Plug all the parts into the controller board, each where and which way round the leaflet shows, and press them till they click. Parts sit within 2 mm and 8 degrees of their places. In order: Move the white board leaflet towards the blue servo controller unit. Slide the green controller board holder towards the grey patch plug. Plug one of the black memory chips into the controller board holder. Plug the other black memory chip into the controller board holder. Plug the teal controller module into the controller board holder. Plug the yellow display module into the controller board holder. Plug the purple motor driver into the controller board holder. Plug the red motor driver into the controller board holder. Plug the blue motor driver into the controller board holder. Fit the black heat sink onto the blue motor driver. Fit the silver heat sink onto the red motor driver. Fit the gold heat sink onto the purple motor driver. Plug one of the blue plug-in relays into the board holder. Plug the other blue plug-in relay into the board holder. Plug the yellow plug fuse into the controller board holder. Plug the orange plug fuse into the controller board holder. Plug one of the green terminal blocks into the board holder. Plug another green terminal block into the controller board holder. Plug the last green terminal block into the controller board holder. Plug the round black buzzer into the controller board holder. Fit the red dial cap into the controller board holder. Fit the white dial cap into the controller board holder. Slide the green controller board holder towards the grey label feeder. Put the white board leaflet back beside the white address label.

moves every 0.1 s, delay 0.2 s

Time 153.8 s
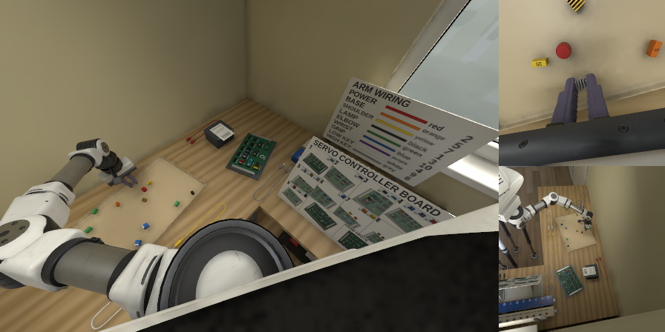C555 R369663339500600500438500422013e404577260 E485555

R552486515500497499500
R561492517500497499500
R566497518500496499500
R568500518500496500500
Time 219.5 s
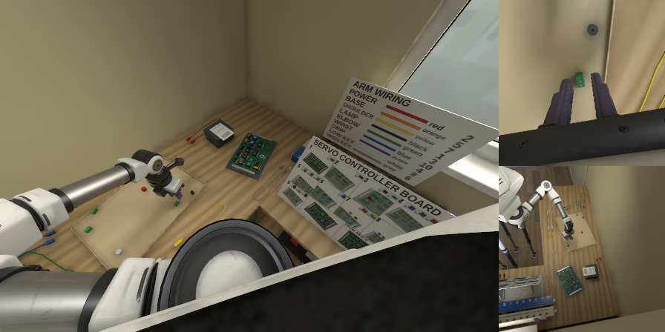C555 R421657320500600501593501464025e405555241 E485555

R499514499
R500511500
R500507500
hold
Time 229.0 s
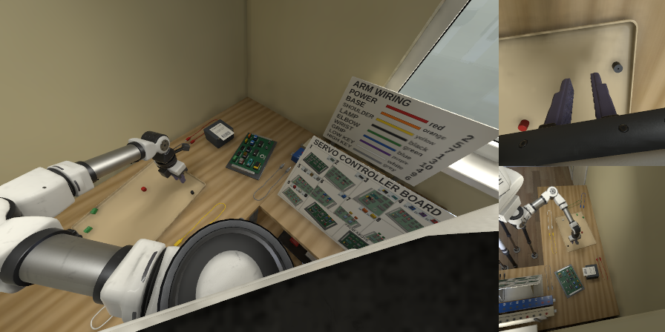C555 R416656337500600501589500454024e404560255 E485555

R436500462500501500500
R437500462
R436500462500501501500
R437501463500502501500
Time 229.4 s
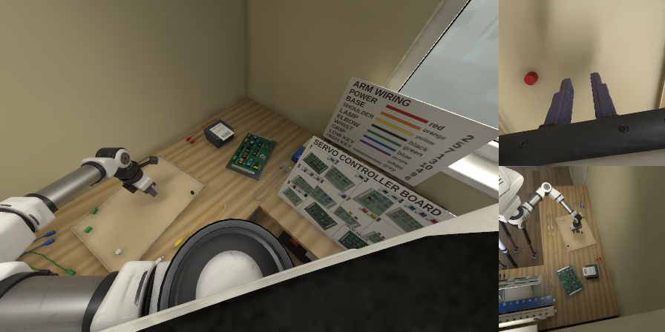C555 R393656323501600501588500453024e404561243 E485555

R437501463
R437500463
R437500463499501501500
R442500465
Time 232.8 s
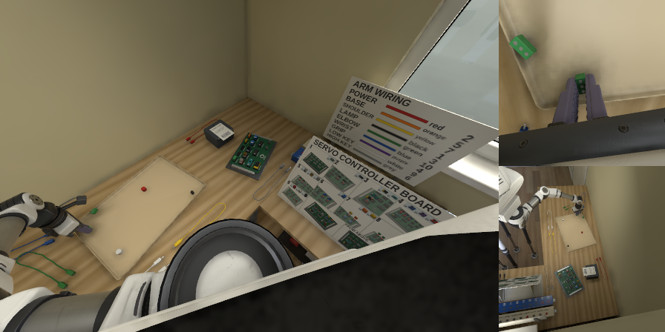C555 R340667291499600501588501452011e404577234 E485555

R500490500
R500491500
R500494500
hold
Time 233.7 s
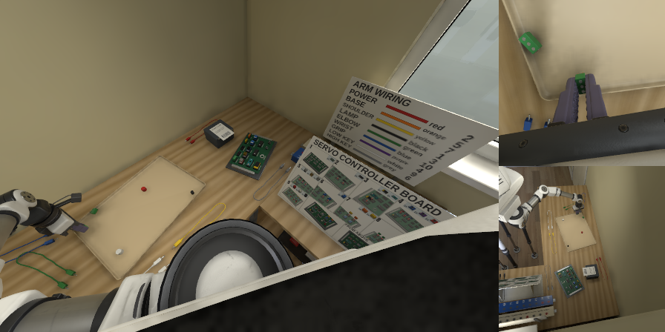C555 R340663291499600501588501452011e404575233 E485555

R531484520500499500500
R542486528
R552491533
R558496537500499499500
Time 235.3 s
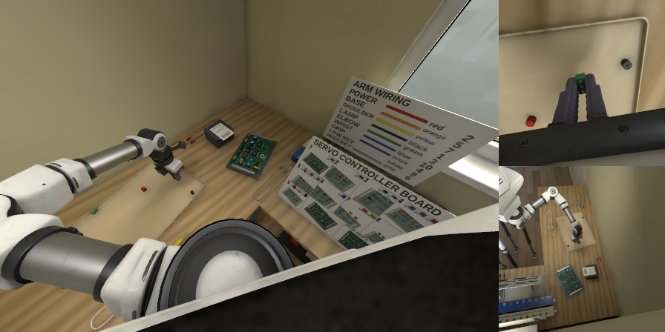C555 R422655345499600500589501455011e405559261 E485555

R560500539
R559499539501499500500
R559499539
R559500538
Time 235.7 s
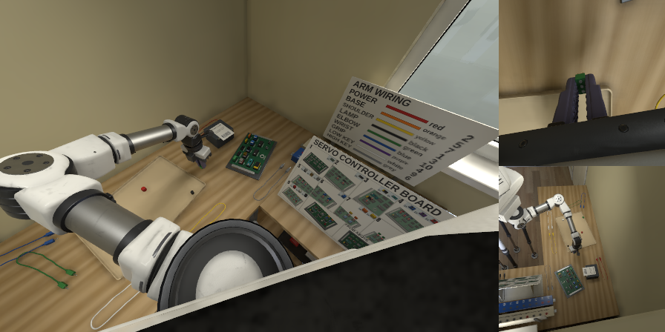C555 R450655363500600500590500457011e413561287 E485555

R558500538
R552500535500499500500
R545500530
R534501522
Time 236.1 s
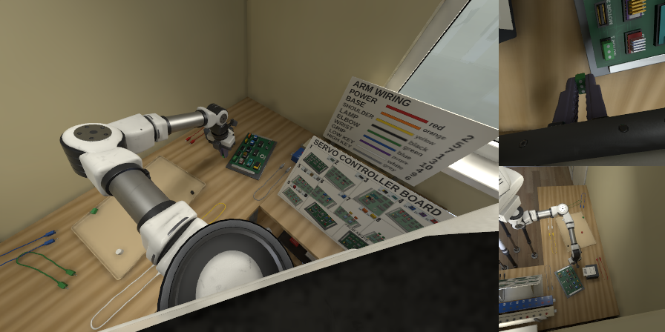C555 R473655378500600500590500457011e426565307 E485555

R524502516
R513506509
R505508503
R501508500
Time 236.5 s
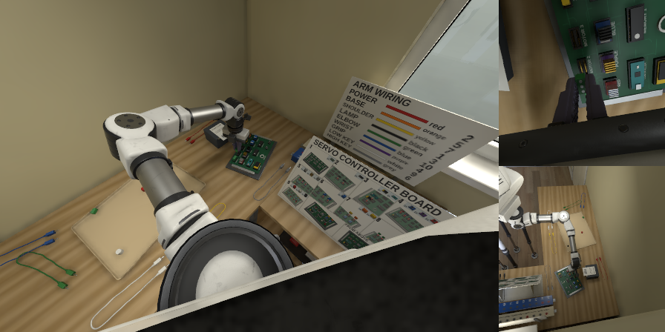C555 R484656385500600500591500458011e434567316 E485555

R500506500
R500504500
hold
R500500500
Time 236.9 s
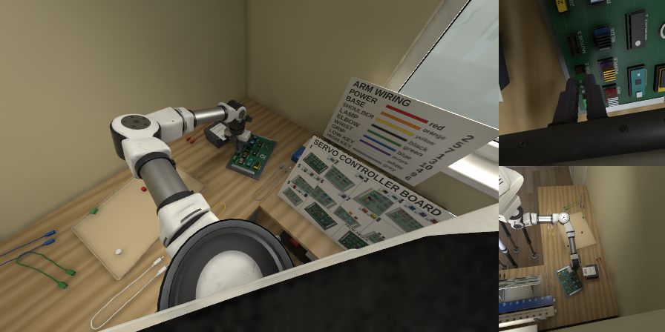C555 R485659385500600500591500458011e435569316 E485555

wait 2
R500502500
R500504500501499500500
R500505500
R500505500
R500506500
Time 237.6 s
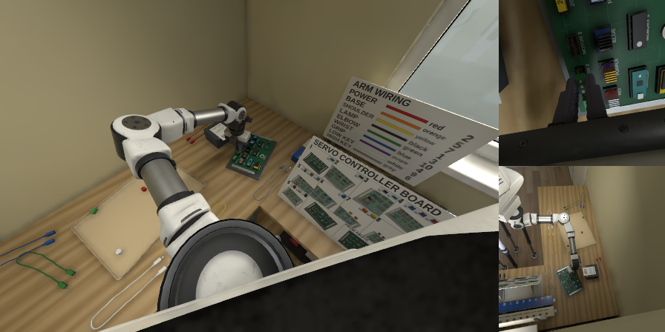C555 R485660385500600501591500458011e435569316 E485555

R500506500
R500506500
R500505500
R500506500
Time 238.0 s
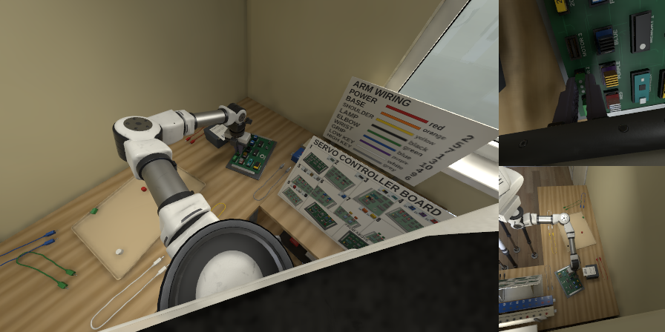C555 R485662385500600501591500459011e435570316 E485555

R500507500
R500507500
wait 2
R500503500
R500499500
R500498500
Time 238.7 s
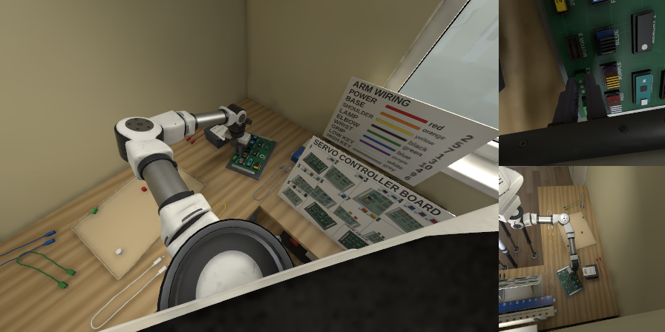C555 R485662385500600501591500459011e435571317 E485555

hold
hold
R500498500500501500514
R500498500500501500507
hold
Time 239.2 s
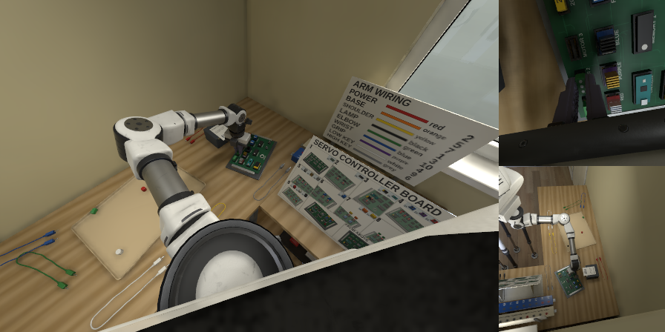C555 R485662385500600501591500459011e435571316 E485555

hold
hold
hold
R500501500
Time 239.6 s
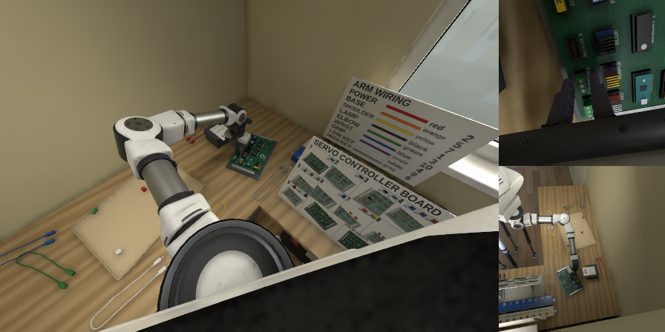C555 R485662385500600501591500458025e435570316 E485555

hold
R500498500
R500494500
R497490498500499500500
R491487495
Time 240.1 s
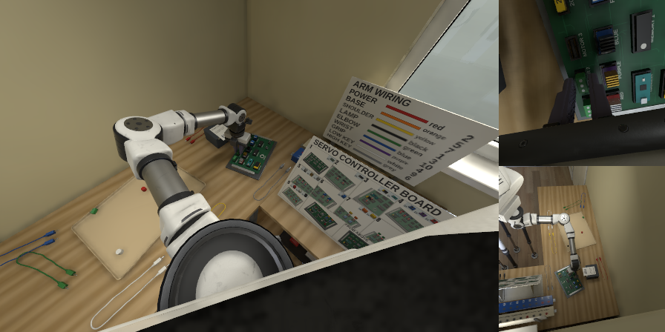C555 R485661385500600501591500458018e435570316 E485555

R481488490500498500506
R470493485500498500500
R458498479500497500500
R448499474499497500500
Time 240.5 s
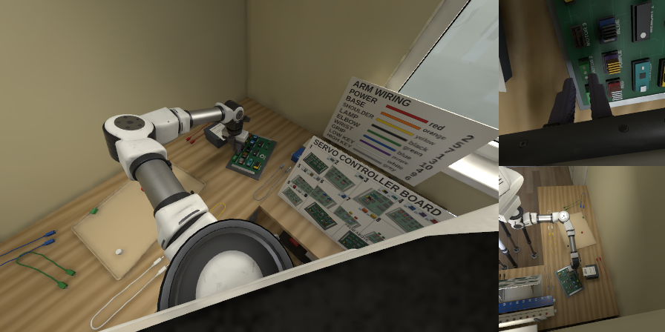C555 R481657383500600501591501459018e432567313 E485555

R441499470499496500500e467498457
R439500468500495499500e469497454
R438501468500495499500e473497454
R438500468500496500500
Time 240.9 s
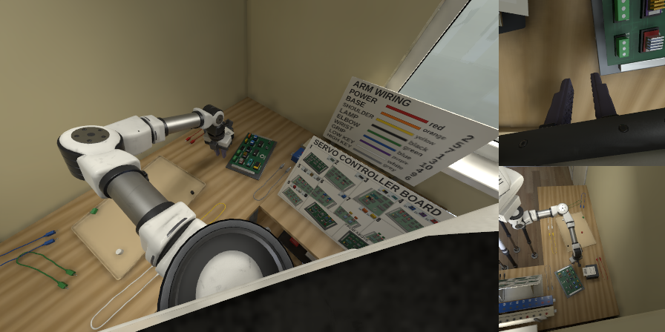C555 R458656371500600501593500464024e416565294 E485555

R438500468499496500500
R437500468500495500500
R437501468500495500500
R437501468500496501500
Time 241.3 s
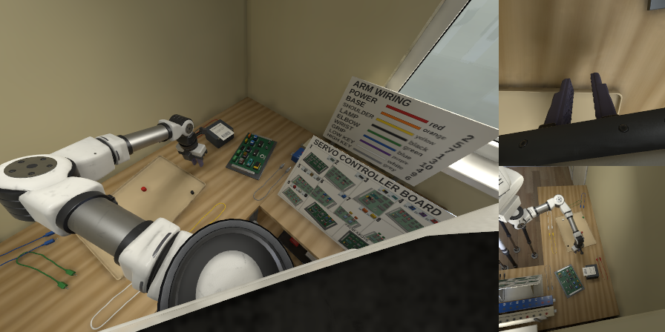C555 R432656359501600501595500470024e408563275 E485555

R438500469499496501500
R437500469499495500500
R438500468500495500500
R437501468500496500500
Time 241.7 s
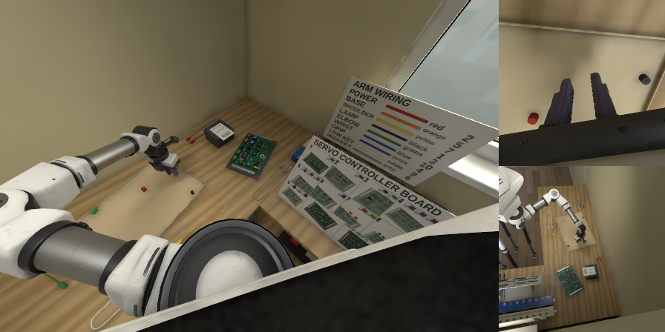C555 R406656346500600501597500476024e404562260 E485555

R437500468500496500500
R437500469500495500500
R437500469500495501500
R438501469500496501500
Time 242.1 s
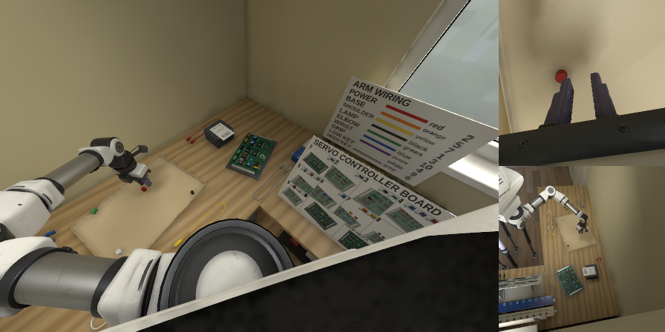C555 R381656332501600501598500482024e403565250 E485555

R438500468500496501500
R440500470500496500500
R446500473500496500500
R455501478499497501500
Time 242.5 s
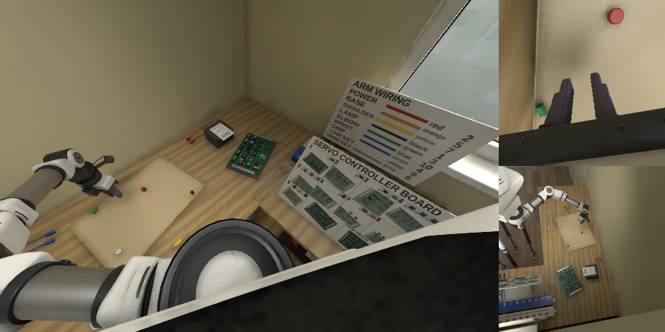C555 R358656321500600501599500488024e403569247 E485555

R466502484499497501500
R478506490
R488510495
R495514498
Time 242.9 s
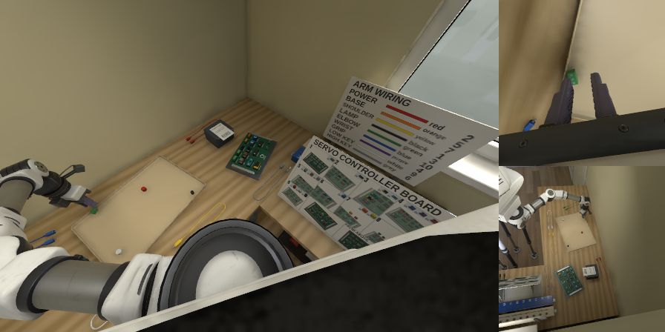C555 R339657311500600501600500493024e403575251 E485555

R499514500
R500511501
R500507501
R500503500
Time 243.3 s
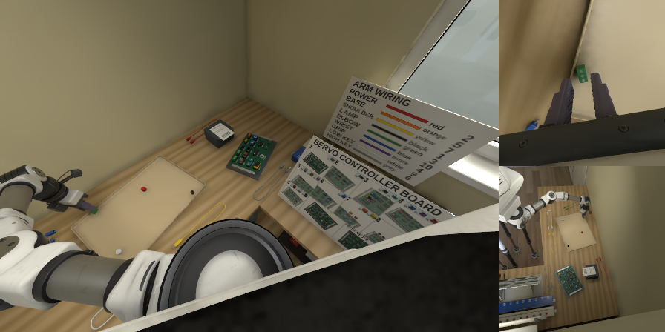C555 R336662310500600500600500493024e403579254 E485555

hold
hold
hold
R500504500
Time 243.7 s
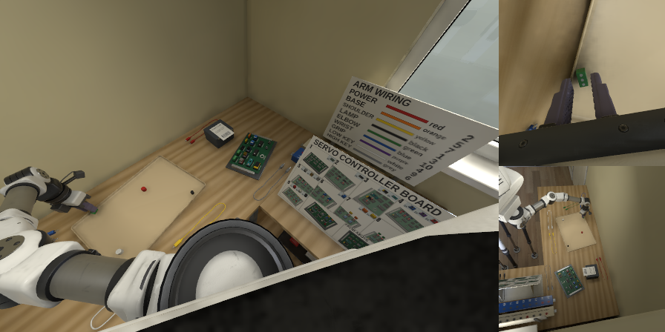C555 R336663310500600500600500493024e403580254 E485555

R501508500501499500500
R501509500
R500506499
R500504500
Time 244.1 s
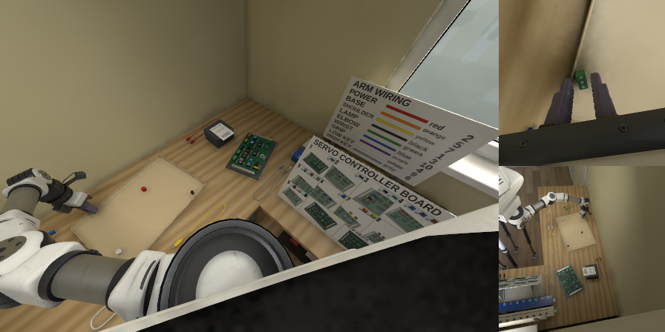C555 R336665310500600501600500494024e403581254 E485555

hold
hold
R500500500500500500476
hold
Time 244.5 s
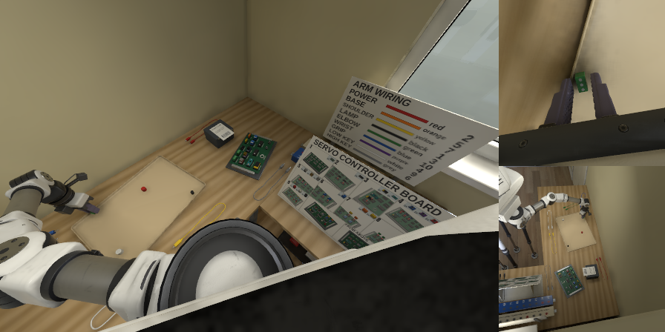C555 R336667310500600501600500494024e403582254 E485555

hold
hold
hold
hold
R500499500
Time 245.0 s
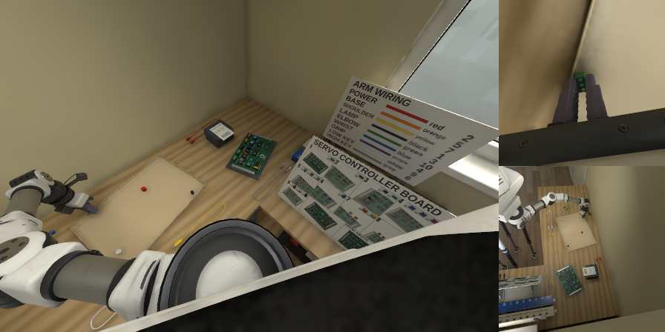C555 R336667310500600501600500494011e403582254 E485555

R500497500
R500494500
R500491500
R500489500
R500490500
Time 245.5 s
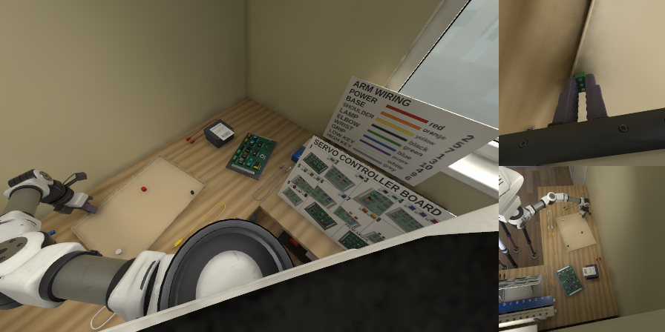C555 R336666310500600501600500494011e403581254 E485555

R500492500
hold
hold
hold
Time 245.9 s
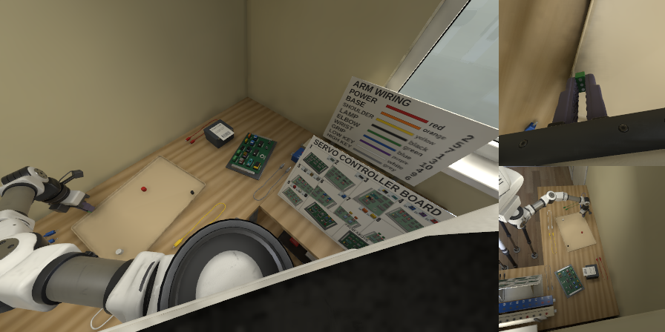C555 R336662310500600501600500494011e403578253 E485555

R505495503
R511490506500501500500
R522484512500502500500
R533483518500503500500
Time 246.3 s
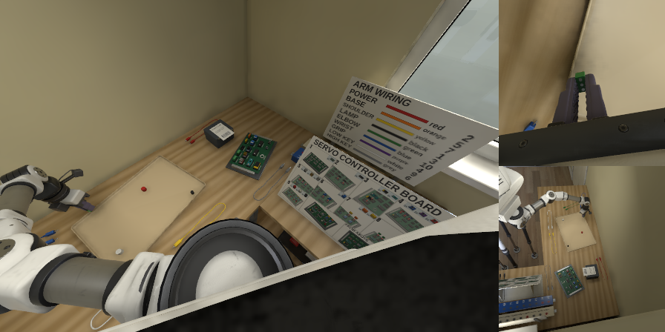C555 R339660311500600501600500494011e403577251 E485555

R546486525500503500500
R555492530500504499500
R560496534500504499500
R563499535500504499500
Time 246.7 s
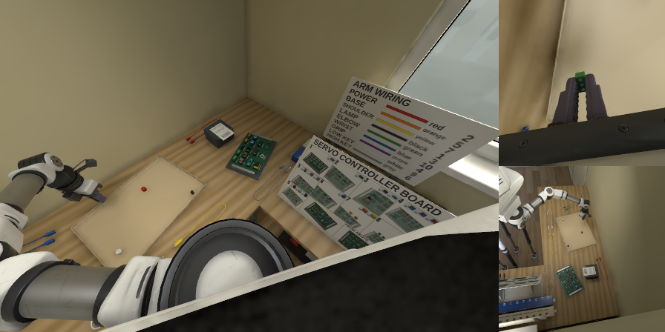C555 R355654321499600501599501489011e403568248 E485555

R564500535500504499500
R563500535500505500500
R563500535500505500500
R563500535500505499500
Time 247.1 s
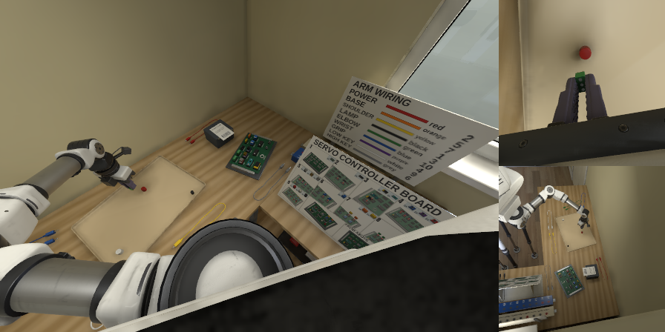C555 R381654335500600501599501483011e404563252 E485555

R563500535500504499500
R563500535500504500500
R563500535500505500500
R563499535500505500500
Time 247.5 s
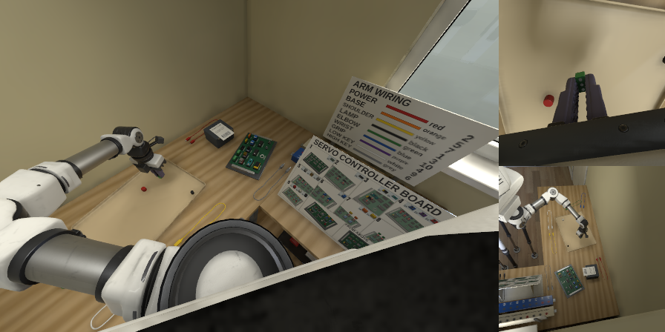C555 R407654349500600501597500477011e405561265 E485555

R563500535500504499500
R563500535500504499500
R562500535500505500500
R562500535500505500500
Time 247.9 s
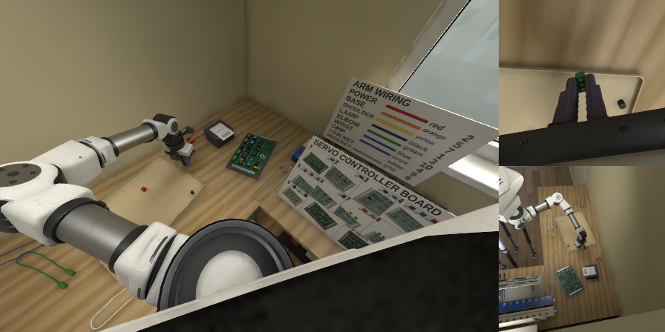C555 R433654363500600500596500471011e411562282 E485555

R563500535501505500500
R563500535501504500500
R563499535500504500500
R561500535500504500500
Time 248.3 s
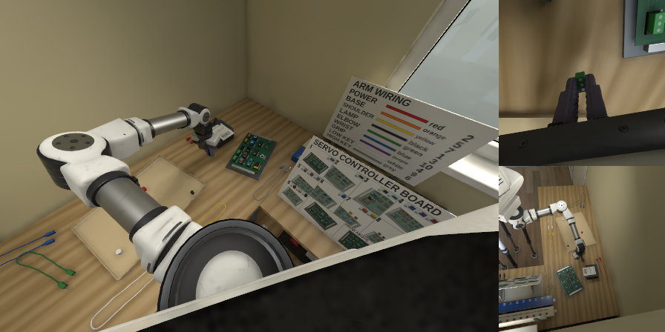C555 R459654378500600501594500465011e421564301 E485555

R556500532501504500500
R548500527501504500500
R536501520
R526503514500502500500
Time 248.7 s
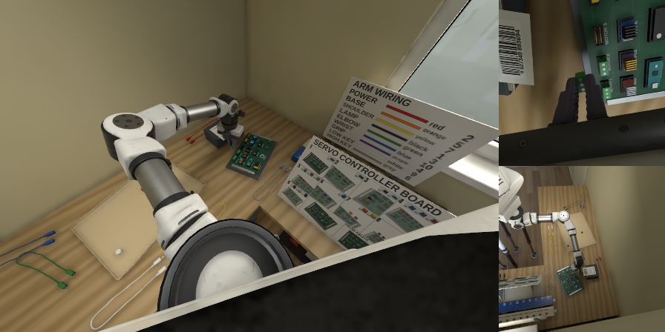C555 R482654390500600500591500460011e436567317 E485555

R514505508
R506507504
R500508501
R500507500
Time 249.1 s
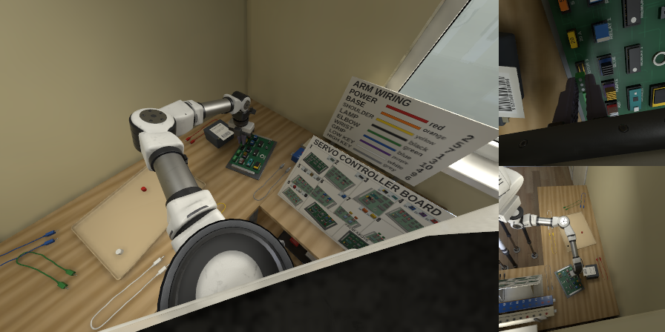C555 R489656394500600500591500458011e442570322 E485555

R500504500
hold
hold
R500502500
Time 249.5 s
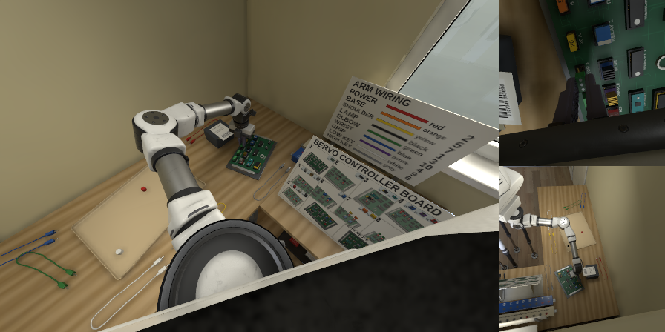C555 R489658394500600500591500458011e442571322 E485555

R500504500
R500506500
R500505500
R500505500
R500505500
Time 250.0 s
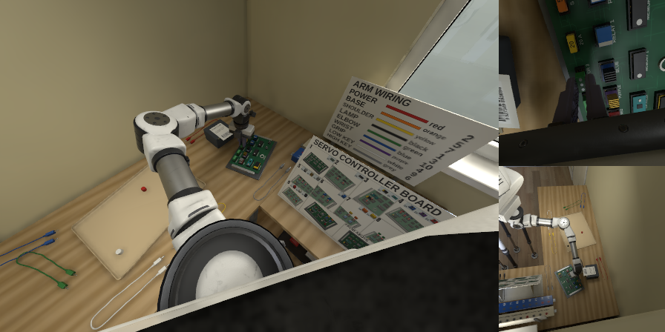C555 R489659394500600500591500458011e442571322 E485555

R500506500
R500506500
R500506500
R500508500
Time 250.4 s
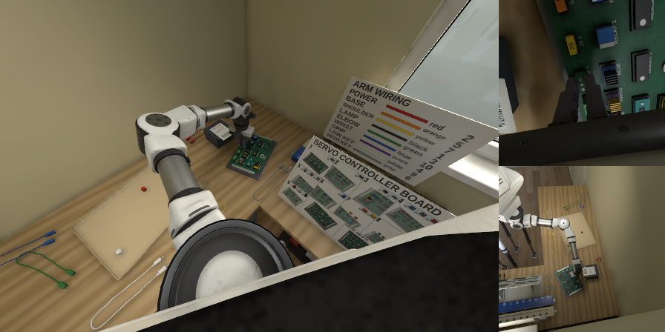C555 R489661395500600500591500458011e443573322 E485555

R500508500500500500500
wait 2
R500503500
R500500500
R500499500
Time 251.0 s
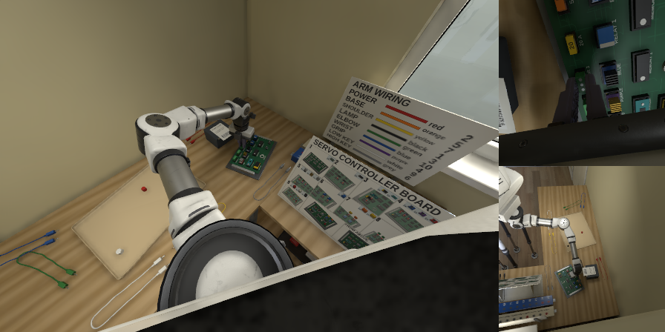C555 R489661395500600501591500458011e442573323 E485555

hold
hold
R500499500500500500514
R500499500500500500507
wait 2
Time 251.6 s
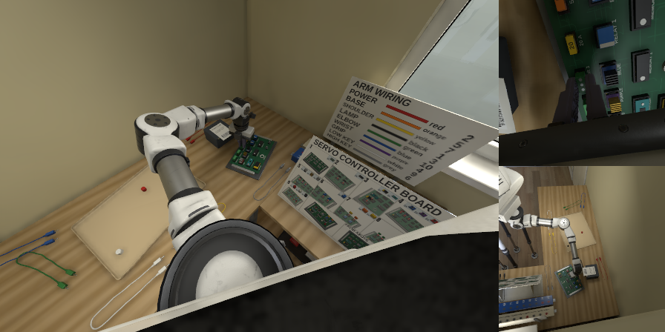C555 R489661394500600501591500458011e442573322 E485555

hold
hold
R500498500
R499494499
R495491495500498500500
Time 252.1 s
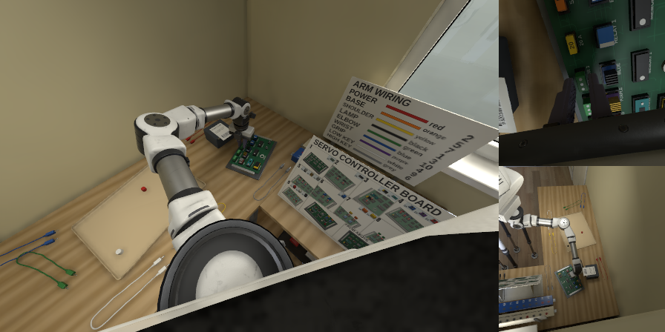C555 R489661394500600501591500458018e442572322 E485555

R490489488500494500500
R481490479500489500508
R473494469500485500500
R464498459499481500500
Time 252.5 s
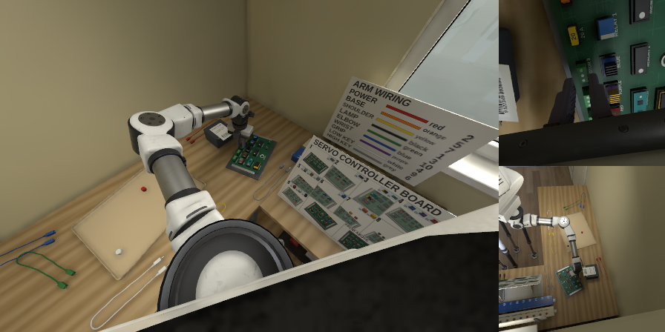C555 R487658392500600501592500461018e440570320 E485555

R458500452499477500500
R454500448500475500500
R453500446500474500500
R453500446499474500500
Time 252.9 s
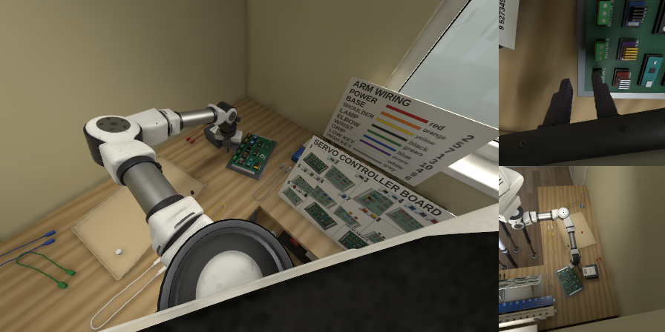C555 R471656374500600501600500491026e422562302 E485555

R453500446499474500500
R454500447499475499500
R456500449500476499500
R461500455499479500500
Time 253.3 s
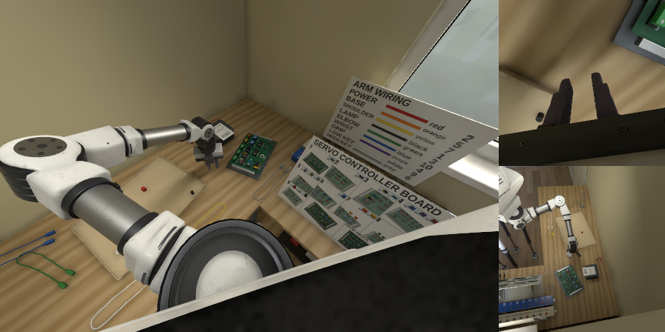C555 R452656352499600501596500527026e411555279 E485555

R468501463499482500500
R477504474499487500500
R485509483500492500500
R493514492500496500500
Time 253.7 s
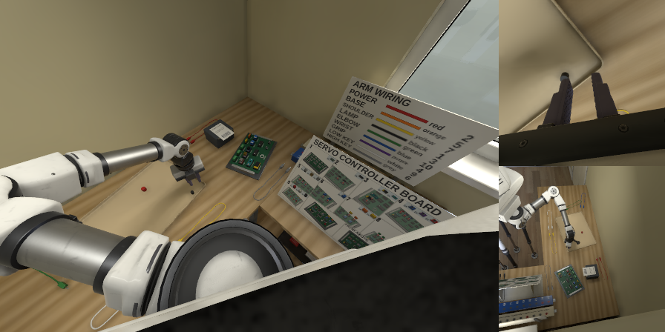C555 R436657335500600501585500553026e407552262 E485555

R497517497e497514501
R499515500
R500512500
R500507500
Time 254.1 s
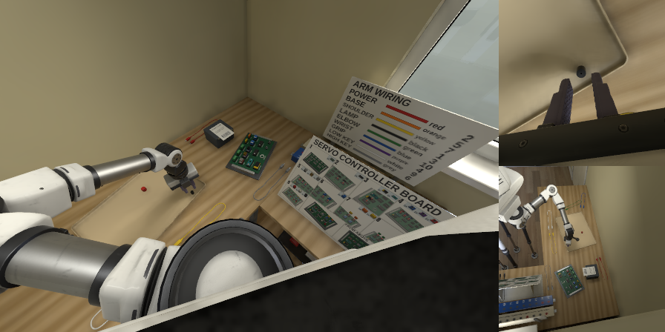C555 R434662332500600501582499558026e406556260 E485555

hold
R500501500
hold
hold
